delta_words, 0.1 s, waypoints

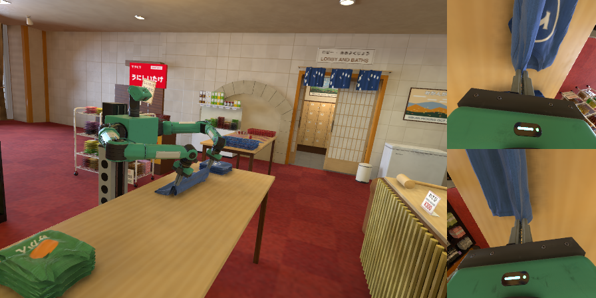R -220 504 1353, -30 95 12, 88 33 -34, 3. L -59 504 1767, -30 95 12, -88 -32 35, 3. Base. Camera 593, 2 20 98, 100 -10 0

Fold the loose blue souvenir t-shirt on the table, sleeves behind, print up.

R right 10 down 7 near 4 tipnear 1 tipright 3 close 2 L right 10 down 7 near 4 tipnear 1 tipright 2 close 2 B500501500
